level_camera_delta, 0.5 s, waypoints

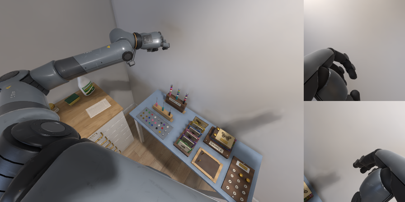R 542 197 108, 0 100 0, 37 0 93, 96, tips 17 -13 122, 29 106 123, 6 107 125, -18 107 121. L 46 279 560, 42 61 68, -89 44 15, 10, tips 17 -28 107, 26 -65 109, 6 -44 75, -13 -40 67. Base. Head 22 53. Camera 1571, 0 80 60, 100 0 0

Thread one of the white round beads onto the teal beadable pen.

R499500501500500500500 L391665447426476530501t500500501i500500500m500500500r500500500 B500500500
